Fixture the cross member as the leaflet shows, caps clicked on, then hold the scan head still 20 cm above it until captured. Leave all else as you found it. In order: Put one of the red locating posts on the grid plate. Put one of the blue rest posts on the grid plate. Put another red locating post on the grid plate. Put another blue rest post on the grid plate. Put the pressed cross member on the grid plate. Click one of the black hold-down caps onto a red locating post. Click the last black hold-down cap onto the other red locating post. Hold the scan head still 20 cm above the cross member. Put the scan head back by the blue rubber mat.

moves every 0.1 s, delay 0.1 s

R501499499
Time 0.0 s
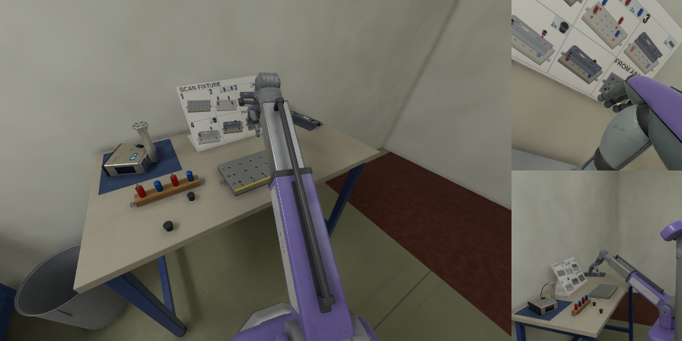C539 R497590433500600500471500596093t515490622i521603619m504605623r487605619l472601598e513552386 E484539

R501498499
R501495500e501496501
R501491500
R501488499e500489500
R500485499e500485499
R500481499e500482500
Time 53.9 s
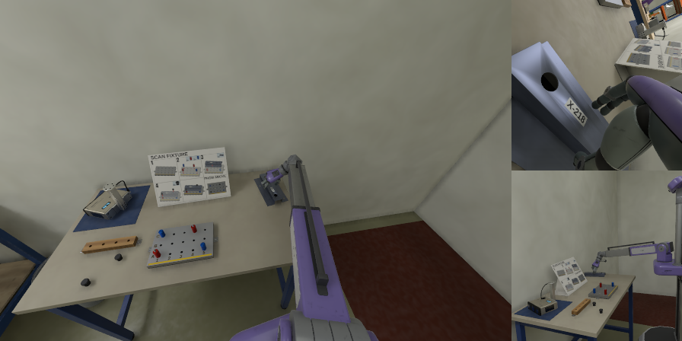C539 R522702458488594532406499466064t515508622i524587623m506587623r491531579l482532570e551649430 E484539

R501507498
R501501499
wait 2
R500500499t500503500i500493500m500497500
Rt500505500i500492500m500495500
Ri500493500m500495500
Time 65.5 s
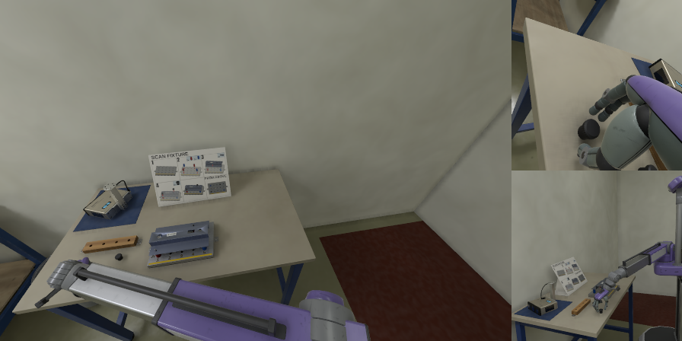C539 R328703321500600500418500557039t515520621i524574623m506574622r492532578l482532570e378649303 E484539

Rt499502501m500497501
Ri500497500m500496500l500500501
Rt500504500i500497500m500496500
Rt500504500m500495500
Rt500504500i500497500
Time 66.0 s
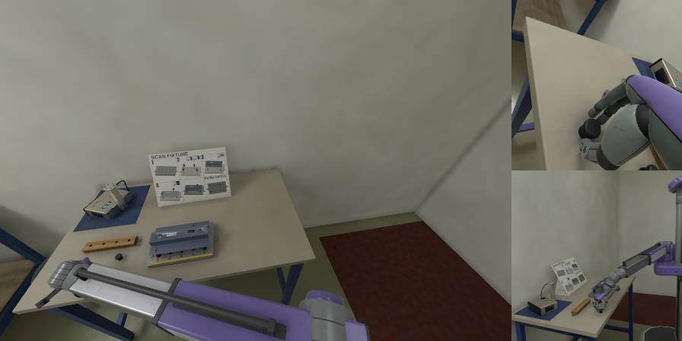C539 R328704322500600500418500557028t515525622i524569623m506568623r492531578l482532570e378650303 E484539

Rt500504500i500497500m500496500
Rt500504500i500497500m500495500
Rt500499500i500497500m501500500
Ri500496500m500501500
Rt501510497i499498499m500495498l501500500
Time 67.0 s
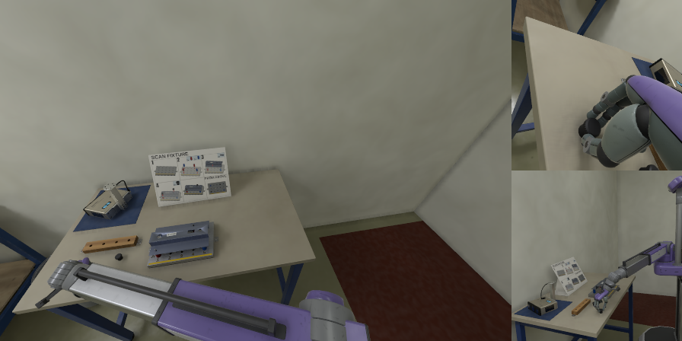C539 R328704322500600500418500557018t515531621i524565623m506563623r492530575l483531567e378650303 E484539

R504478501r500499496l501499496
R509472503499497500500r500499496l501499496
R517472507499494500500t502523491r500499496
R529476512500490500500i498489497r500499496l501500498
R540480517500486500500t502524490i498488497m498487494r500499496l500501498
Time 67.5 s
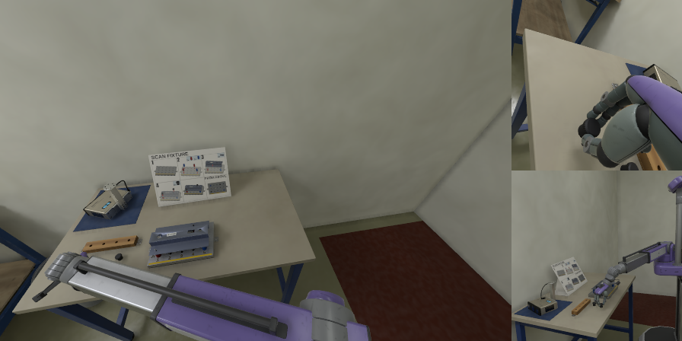C539 R332694323500600500415500553018t515531622i524565623m507563623r492528569l484530560e382641305 E484539

R546483519500484500500t503526489i498487497m498486494r500500496
R548484520500483500500t503529487i498486496m499484493l500501499
R548484520500483499500t503530486i498484495m500483492l500501499
R549484520500483499500r500501498
R548485520499484500500
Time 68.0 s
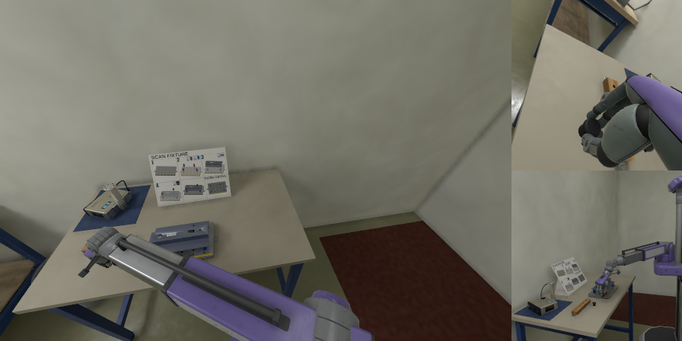C539 R355685333500600500404500527017t516531622i524564623m506562623r492528565l483531557e406633319 E484539

R548486520499484500500r499501498
R548485520500483499500
R547486519500483499500
R545491518499484499500
R540498517499486499500
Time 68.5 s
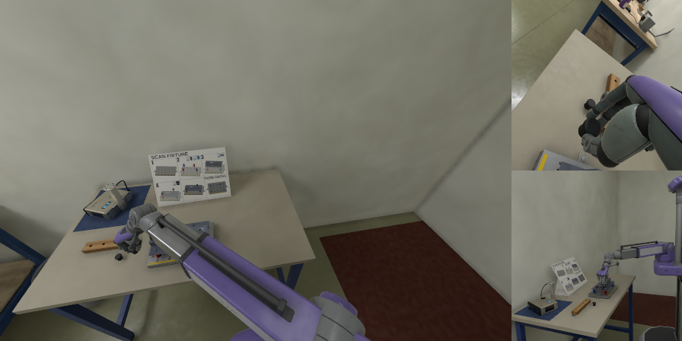C539 R380677343500600501400500497017t516531622i525564622m506562623r492529564l483531556e429626334 E484539

R526509511500491499500
R512516505
R504513501499499499500
hold
R501499500500500500500
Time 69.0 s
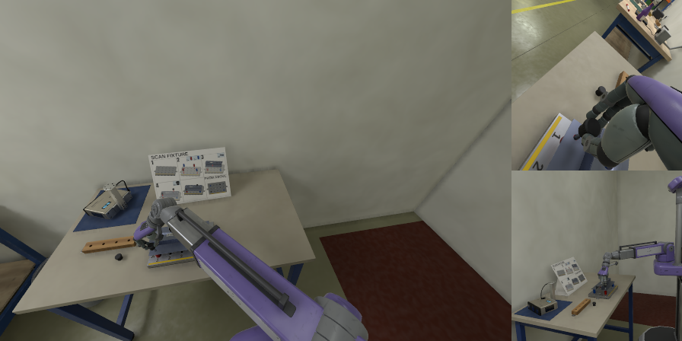C539 R391681348500600500402500483017t516531622i525564622m506562623r492529564l483531556e438630341 E484539

hold
R502500500
R502504501
R503507501
R503508501
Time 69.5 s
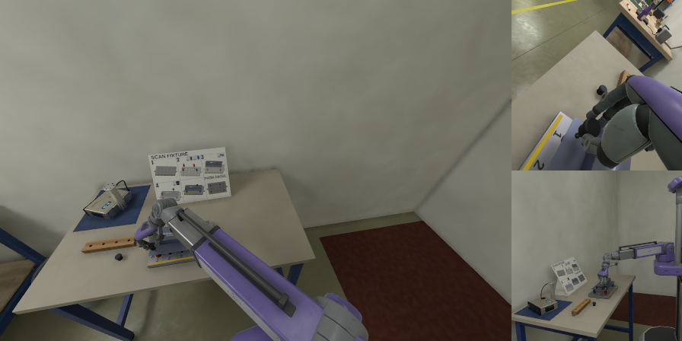C539 R391683348500600500402500483017t516531622i525564622m506562623r492529564l483531556e438630341 E484539

R502508500
R501508500
R501507500
R501507500
R501506500
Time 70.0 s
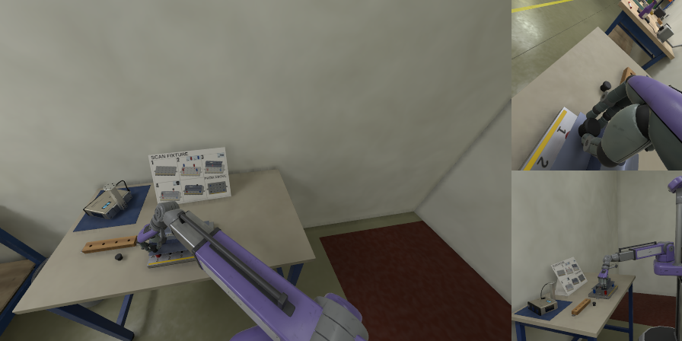C539 R392687349500600500402500483017t516531622i525564622m506562623r492529564l483531556e438634341 E484539

R501507500
R501508500500500500500
R501508500
Rt504531485i497486496r500500499
hold
hold
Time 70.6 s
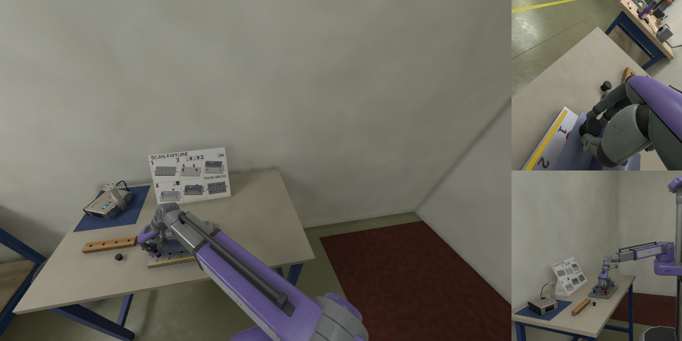C539 R391688349499600500402499483017t516531621i524564622m506562622r492529564l483531556e438636342 E484539

R501504500
R501500500
R501497500
R501495500
R501494500
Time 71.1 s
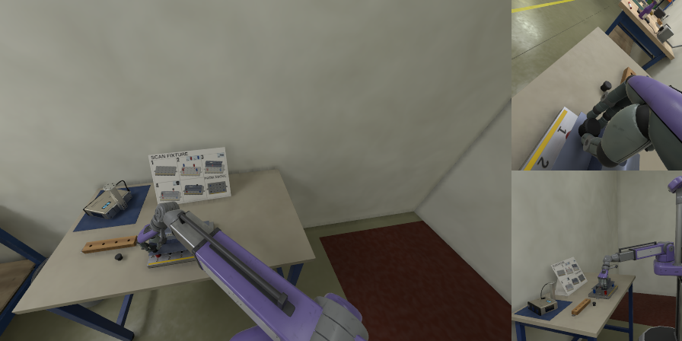C539 R392687348500600500402500483017t516531622i524565623m506562622r492529564l483531556e438635341 E484539

hold
hold
hold
R502500499t501516494i499492498m500492497
R502502499t500501500i500501500m500501500r500500499
Rt500499500r499500500
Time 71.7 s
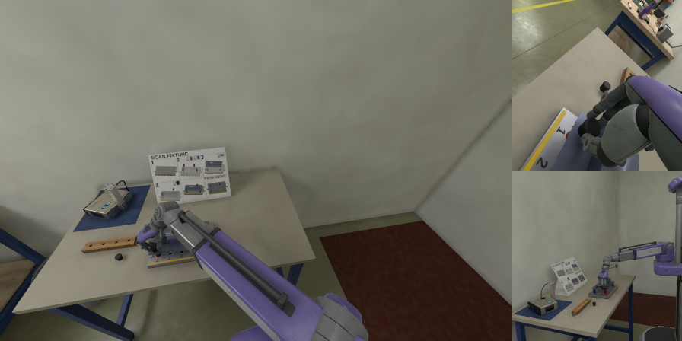C539 R392687348500600500402500483018t516531622i524565623m506562623r492529564l483531556e439634341 E484539

R501499500r499500500
Rt500500499i499500500m500500499r500500499
R501497500t500499500i500501500m500501500r501500500l500500501
R501487500t500495500i500505500m500505500r500500501
R499477499t499491500i500509500m500509500r500501505l500499505
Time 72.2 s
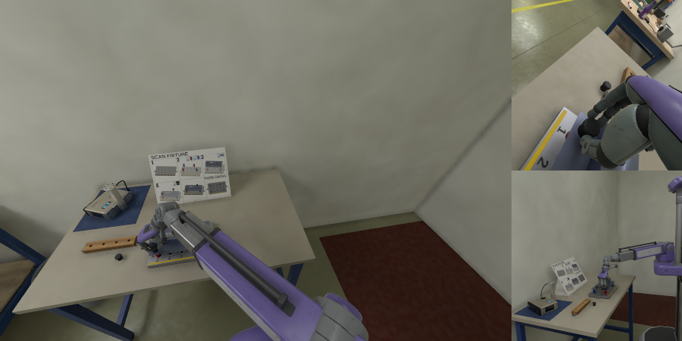C539 R392687348500600500402500483023t516528622i524568623m506565623r492529564l482531557e438635341 E484539

R489472499i500508500r499501506l500499508
R477476499t499496500i500504500r500500504l500500506
R465489499r500500506l501500506
R457504499i500498500r500500505l501500505
R453511499t500501500
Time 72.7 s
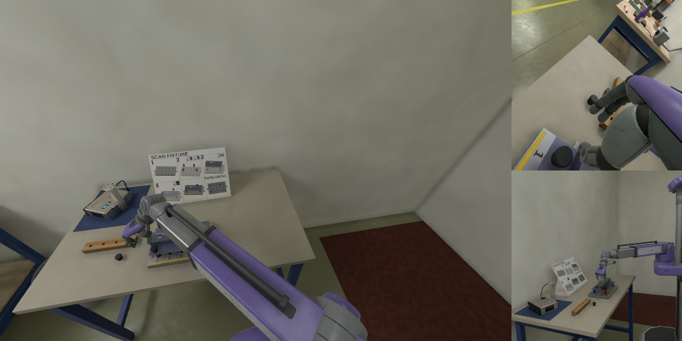C539 R380677348500600500402500483040t515520622i524576623m506574623r492529574l483530565e430626342 E484539

R453512498r499501502l500501502
R453513498m501500500r499501502l500501502
R455513498
R459516499r500501501l500501502
R466519499
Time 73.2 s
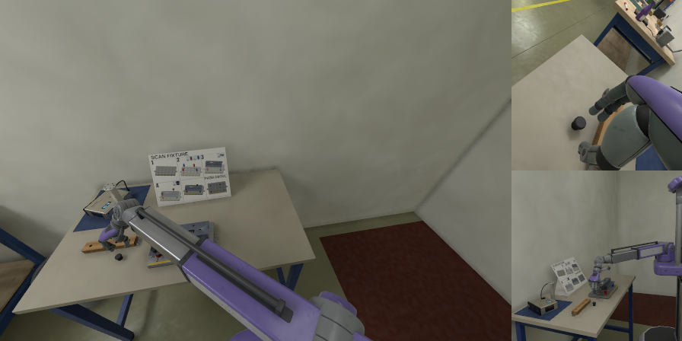C539 R355685347501600500402501483038t515521622i524574623m507574623r491531578l482531569e405632343 E484539

R480520499
R492518499l500501501
R499511499
hold
hold
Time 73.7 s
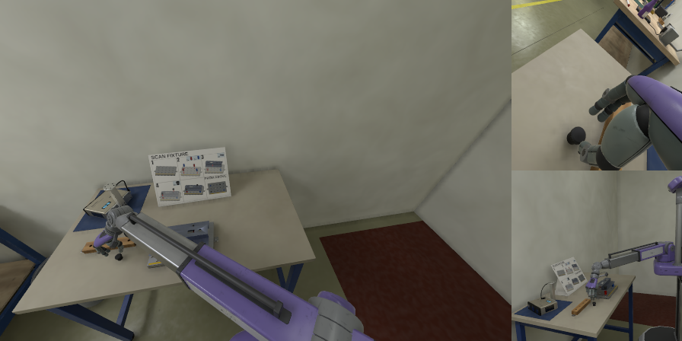C539 R347693347500600500402500483038t515521622i524574623m507574623r491531579l482532570e396640343 E484539

R501499500
R501500500
R501505500
R501511500
R500516500
R500517500
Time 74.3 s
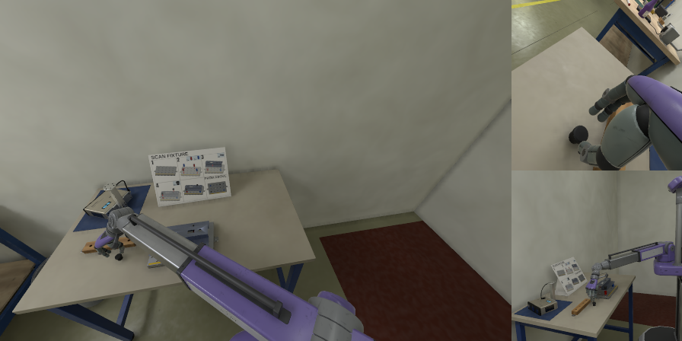C539 R347696347500600500402500483038t515521622i524574623m507574623r491531579l482532570e396643343 E484539

R501515500
R502511500
hold
R501501499
hold
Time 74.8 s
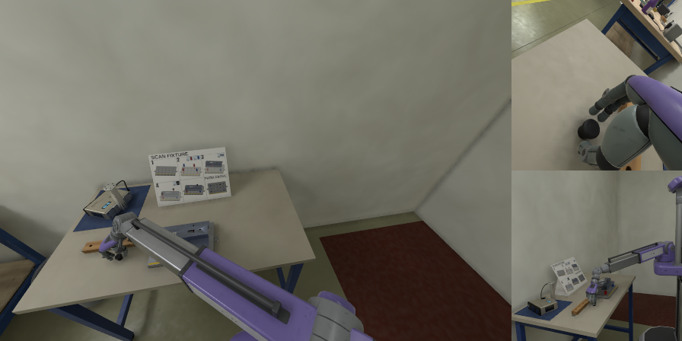C539 R347703347500600500402500483038t515521622i524574623m507574623r491531579l482532570e395649343 E484539

hold
R501499500t500501500i500499500m500499500
R501500500t500505500i500496500m500496500
Ri500496500m500496500
Rt500504500i500495500m500496500
Rt500504500i500496500m500496500
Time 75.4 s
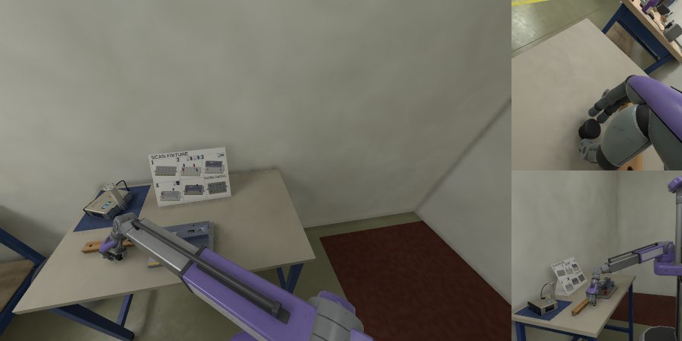C539 R347704347500600500402500483031t515525622i524571623m507570623r491531579l482532570e395649343 E484539

Rt500504500i500496500m500496500
Rt500504500i500495500m500496500
Rt500504500i500495500m500496500
Rt500499500m499500500
Rt501512496i499495499m499495498r500499498l501500499
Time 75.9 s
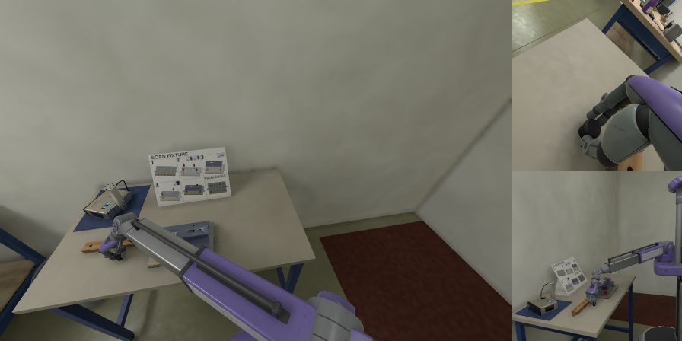C539 R347704347500600500402500483021t515529622i524565623m507565623r491531579l482532570e395649343 E484539

Rt502524490i498489497m499489495r500499496l501499497
Rt504532485i497485495m499485493l502499496
Ri497484495r500499496l502499496
Ri497482495m500485494r500499496l502500496
Rt504529487r500499496l501499496
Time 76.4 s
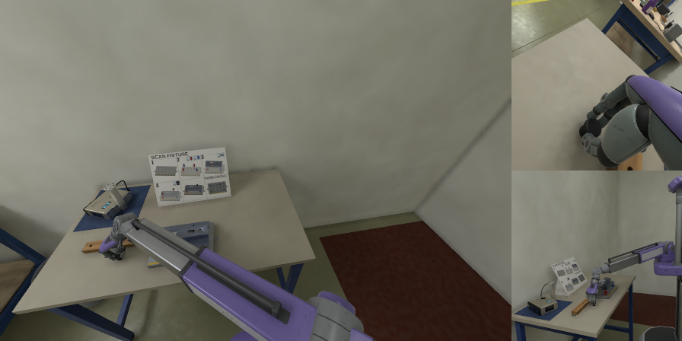C539 R347704347500600500402500483017t515532621i524565623m505564622r491530575l483531566e395649343 E484539

R501497500r500499496l501499496
R501488500r500499496l500499496
R501478500m500485493r500499496
R501470499r500499496
R502466500r500500496l500501499
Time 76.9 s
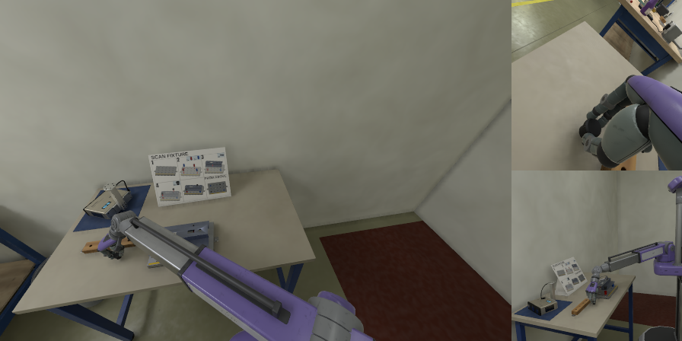C539 R347699347500600500401500483017t515532621i524564623m505564622r492529569l484530559e395646343 E484539

R505466501
R508467503r500500496l500501499
R513470505
R520472507
R531476511
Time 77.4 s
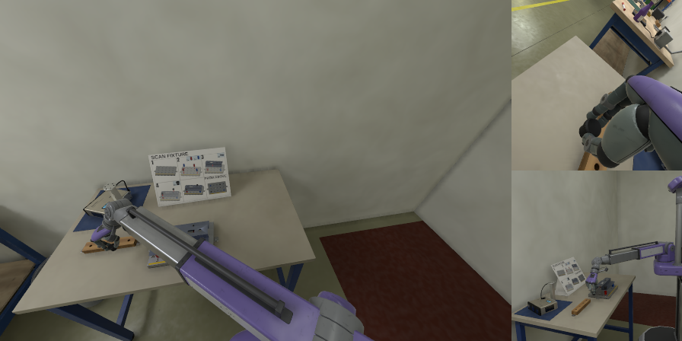C539 R350683348500600500401500483017t515532621i524564623m505564622r492528565l483531557e399631344 E484539

R541483516
R547490519
R549495520
R550497520
R550498519
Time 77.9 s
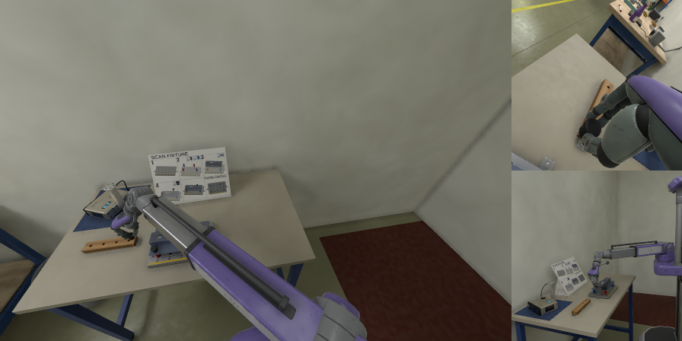C539 R371675357499600500401499483017t515532621i524564623m505564622r492528565l483531557e418625351 E484539

R550498520
R551498520
R551498520
R550498520
R551498520
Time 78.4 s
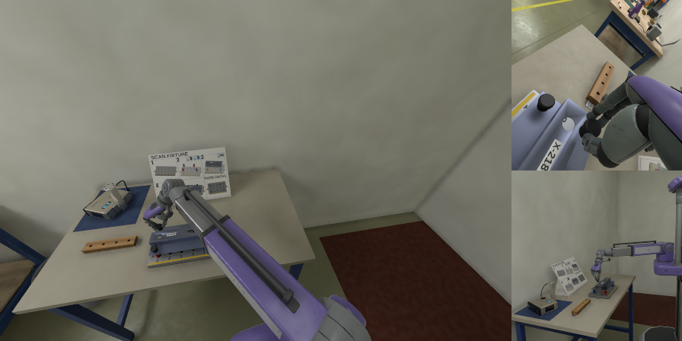C539 R397674368499600500401499483017t515532621i524564623m505564622r492528565l483531557e442624358 E484539

R550498520
R546503518
R539509516
R525516510
R512519505t503528487i497481494r500501498
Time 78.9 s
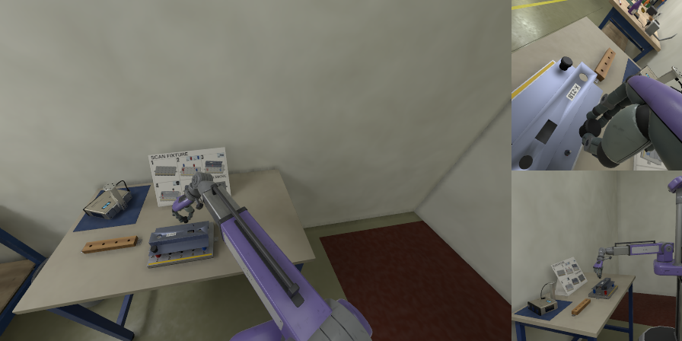C539 R421676378499600500401499483017t515532621i524564623m505564622r492528565l483531557e463625366 E484539

R504512501
hold
R501499499
hold
R501500500
R502504500
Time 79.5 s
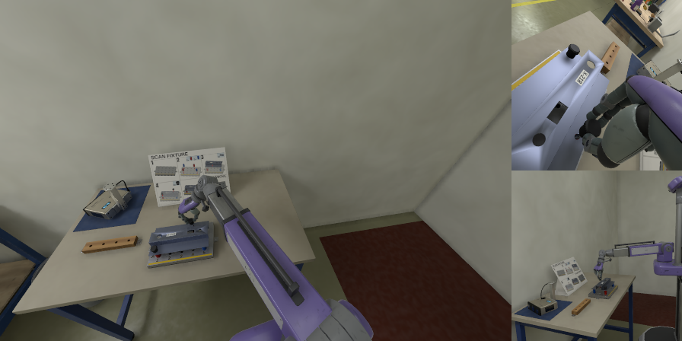C539 R424681379500600500402500483017t515532621i524564623m505564622r492529564l483531556e465630367 E484539

R502507500499500500500
R502508500
R502508500499500500500
R502508499
R501507499
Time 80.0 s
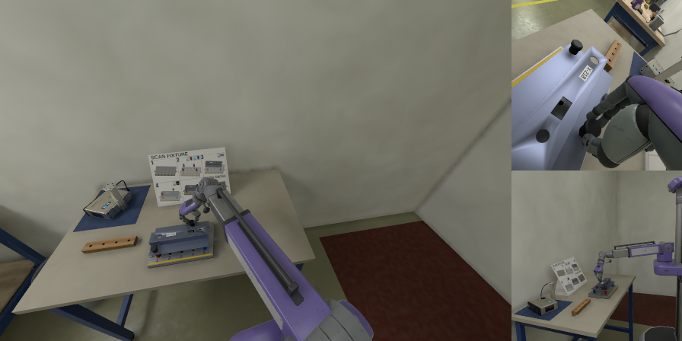C539 R424685379500600499402500483017t515532621i524564623m505564622r492529564l483531556e465633368 E484539

R501506500
R501505500
R501507500
R501509500
hold
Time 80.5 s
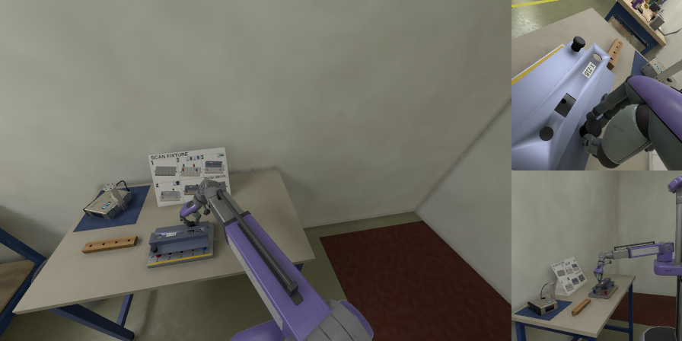C539 R424688379500600498401499483017t515531621i524563623m505563622r492529564l483531556e465635368 E484539

Rt504530486i498484495
hold
hold
R501504499
R501500499
R501497500
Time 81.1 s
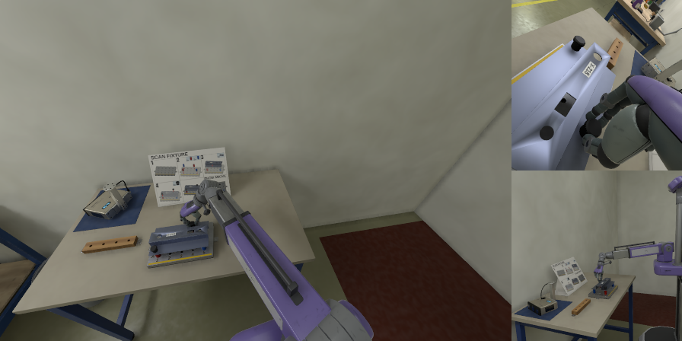C539 R424688379500600499401500483017t515531621i525563623m505563622r492529564l483531556e465635368 E484539

R501495499
R501495499
hold
hold
hold
R501499500t502516494i498492498m500493497r500500499
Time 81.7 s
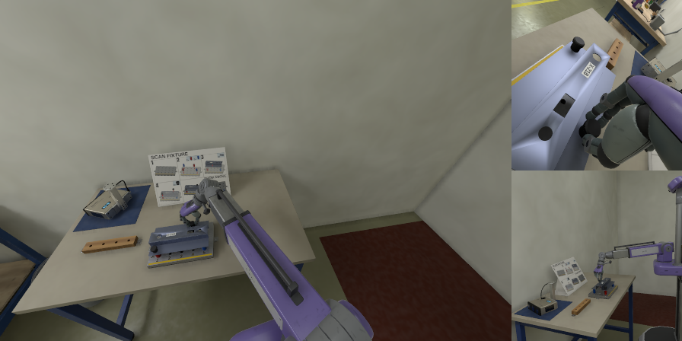C539 R424687379500600498402500483017t515531621i525563623m506563622r492529564l483531556e465634367 E484539

R501501500t500499500i500499500m500499500r500500499
Ri500501500m500501500r499500500
Rr499500500
Rt500500499i500501500m500501500r500500499
R501497499i500501500m500501500r500500499
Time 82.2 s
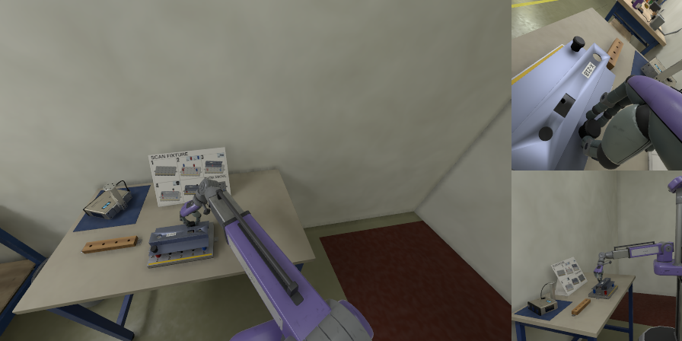C539 R424687379500600498402500483022t514529622i525565623m506565622r492529565l483531557e465635368 E484539

R501487499t500496500i500505500m500505500r500500501l500500501
R502476499t500491500i499508500m500509500r500500503l500500502
R502470499t501493500r500499506l500500509
R502473500t501497500m501504500r500502509l500500506
R501483500t500500501l500501508
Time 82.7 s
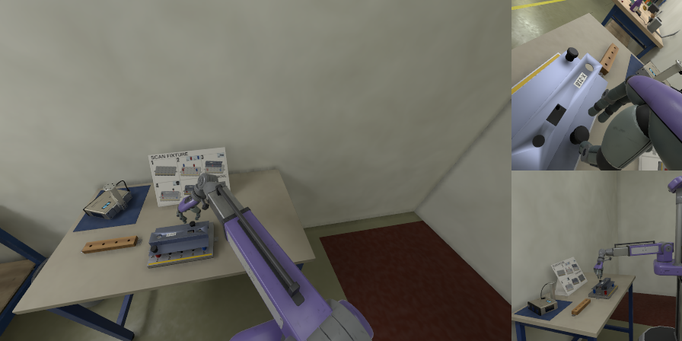C539 R424678379500600499402500483038t515521621i524573623m506574622r492528570l483531562e465628367 E484539

Rr499502505l500501506
Rr499501504l500501506
Rl500501502
Rl500501502
B504506500
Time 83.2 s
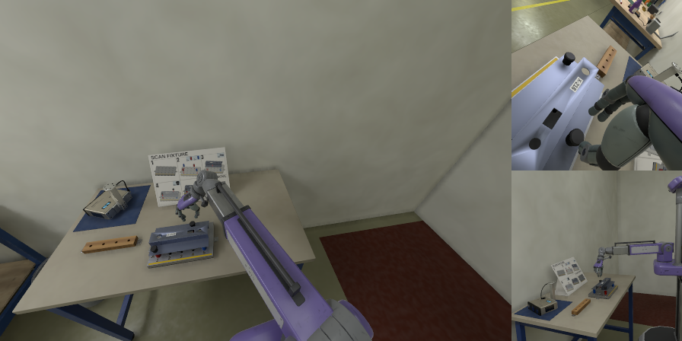C539 R424675379500600498402500483038t515521622i524573623m507574622r491531578l482532569e465625367 E484539

B510517500
B518529500
B524539500
B528547500
B530550500
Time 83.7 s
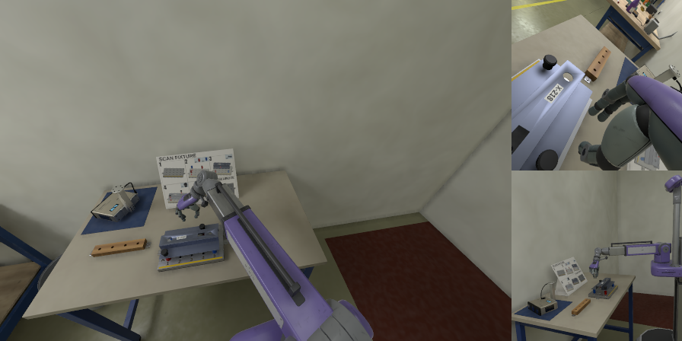C539 R424675379500600498402500483038t515521622i524573623m507574622r491531579l482532570e468625367 E484539

B532552500
B531551500
B528546500
B523537500
B517528500
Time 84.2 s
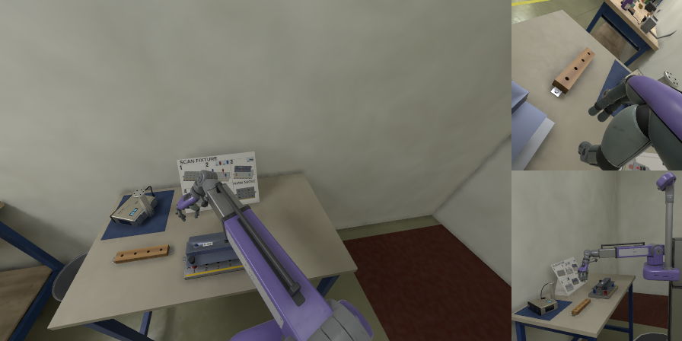C539 R425675379500600498402500483038t515521622i524573623m507574622r491531579l482532570e468625367 E484539

B510516500
hold
hold
hold
hold
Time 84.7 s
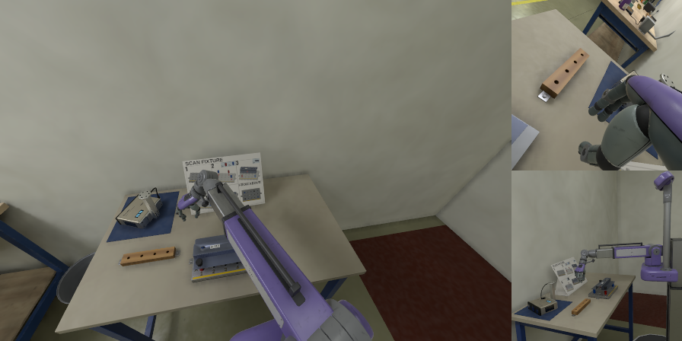C539 R424675379500600498402500483038t515521622i524573623m507574622r491531579l482532570e465625367 E484539

hold
hold
hold
R501489499
R501479500
R501469500
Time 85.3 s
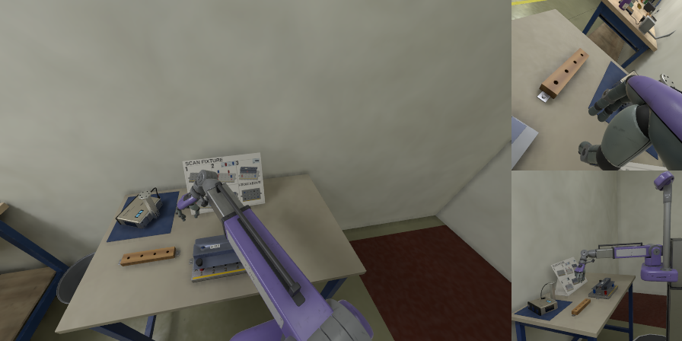C539 R424674379500600498401500483038t515521622i524573623m507574622r491531579l482532570e465623367 E484539

R502463499
R502463499
R501469500
R501482500
R501493499
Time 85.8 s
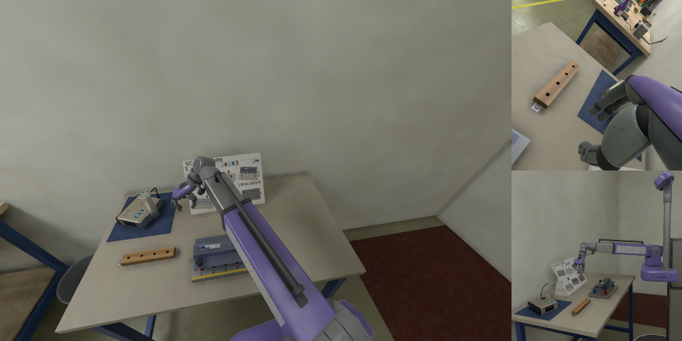C539 R424657379500600499402500483038t515521622i524573623m507574622r491531579l482532570e465609368 E484539

hold
hold
hold
R499501500500502501500
R492504501499506503500
R482508502498511505500
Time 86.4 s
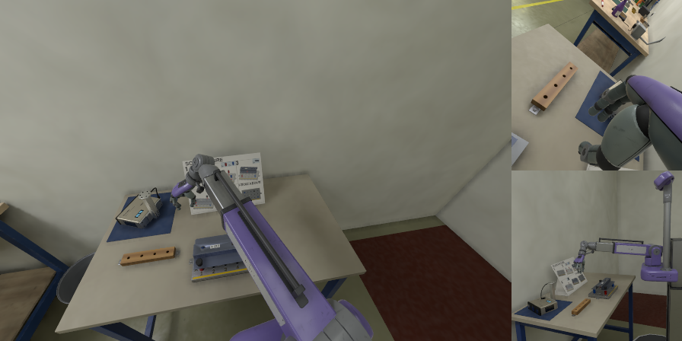C539 R423656379499600498401499485038t515521622i524573623m507574622r491531579l482532570e465608367 E484539

R472511502497516508500
R464514503496522511500
R459516504494527515500
R457516504492530518500
R458515505490533521500
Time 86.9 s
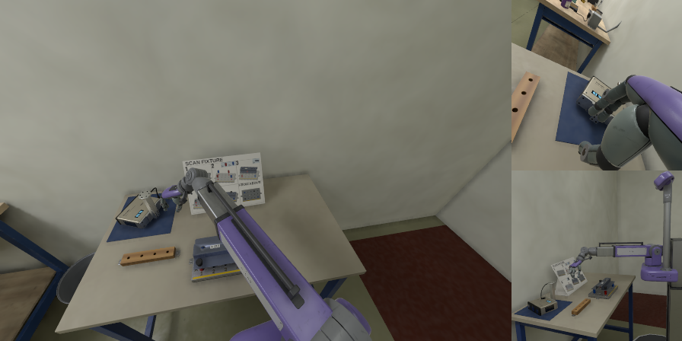C539 R404663381479597493405481523038t515521622i524573623m507574622r491531579l482532570e459618363 E484539

R461513505488534524500
R467512505487535526500
R476510506487534526500
R484509505487532527500
R492507504488529526500
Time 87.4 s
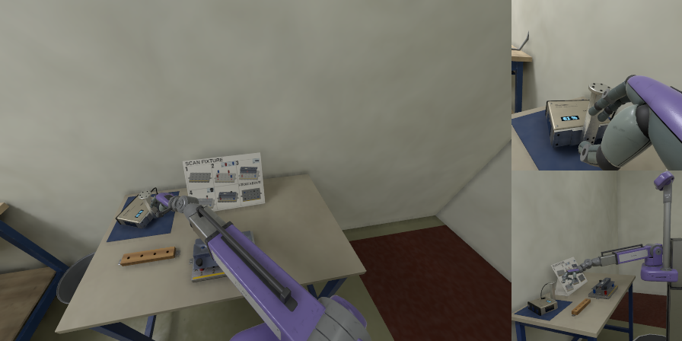C539 R385669384436577497450461577038t515521622i524573623m507574622r491531579l482532570e451638350 E484539

R498506503490526525500
R503504502492521522500
R506504501494517518500
R507503500496512513500
R505502500498508508500
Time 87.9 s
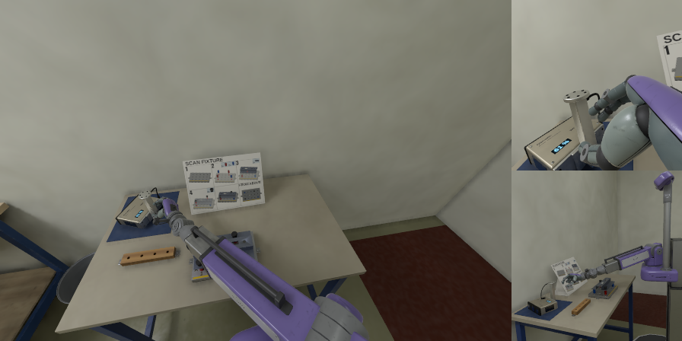C539 R383671386414548517499466594038t515521622i524573623m507574622r491531579l482532570e448652338 E484539

hold
R501500500500501501500
hold
hold
R502499500500501502500
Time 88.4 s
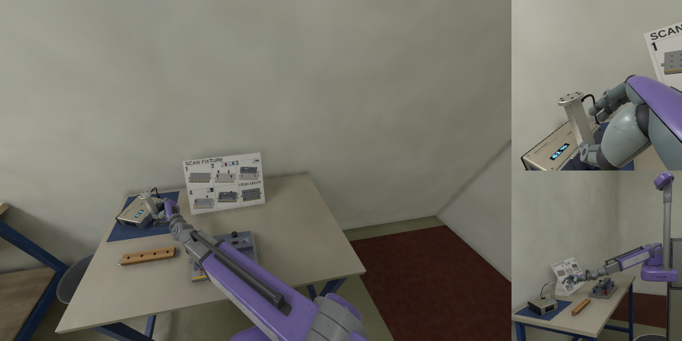C539 R384672386413544520506467594038t515521622i524573623m507574622r491531579l482532570e447655336 E484539

R503499500499503504500
R503500501498506507500
R503501502498508509500
R504502502498509511500
R505501503497510513500
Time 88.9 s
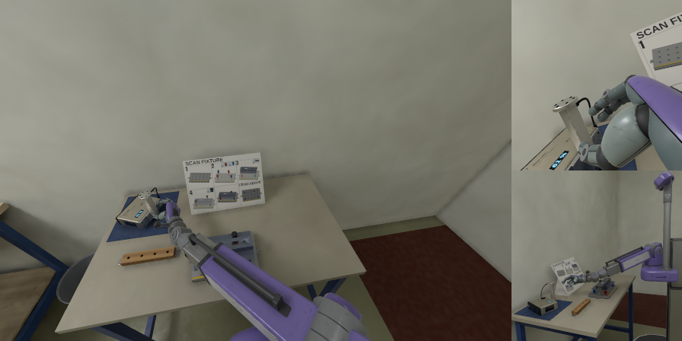C539 R385672387410535528518471594038t515521622i524573623m507574622r491531579l482532570e446658334 E484539

R505501503498510514500
R505502503498510515500
R503502503499510515500
R500502504499510514500
R495502507500509514500
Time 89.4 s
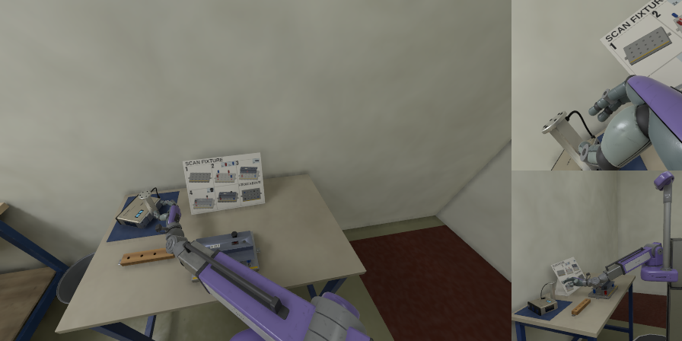C539 R387673390411512543541482590038t515521622i524573623m507574622r491531579l482532570e441665330 E484539

R490502510500507513500
R485500511501505509500
R484499510501503505500
R491498506
R498498502
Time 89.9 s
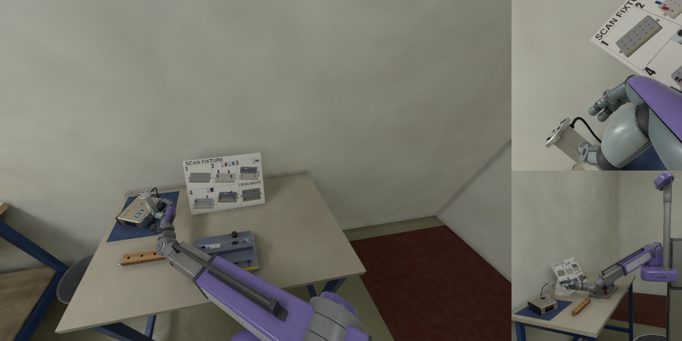C539 R380673395414497552552490585038t515521622i524573623m507574622r491531579l482532570e429671333 E484539

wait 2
Rt500499500i499502500
Rt500493501i499509500m500505501r500501505l500500502
Rt500482502i499520499m499515502r499508523l499504513
Rt500475500i498525497m498524501r497536540l494524531
Rt501478499i498520496m498524499r495563534l489552531
